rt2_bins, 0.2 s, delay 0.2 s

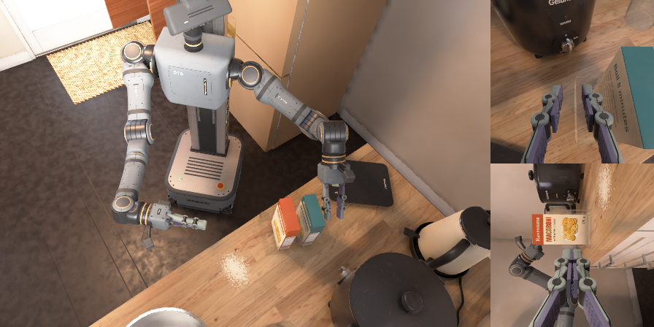R 654 162 66, -1 100 -6, 0 -6 -100, 0. L 574 535 136, 69 22 -69, 34 -94 4, 26. Camera 988 291 988, -52 -3 -85, -16 98 6

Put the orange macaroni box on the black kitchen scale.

0 128 128 129 128 128 128 255 132 104 149 140 103 128 128
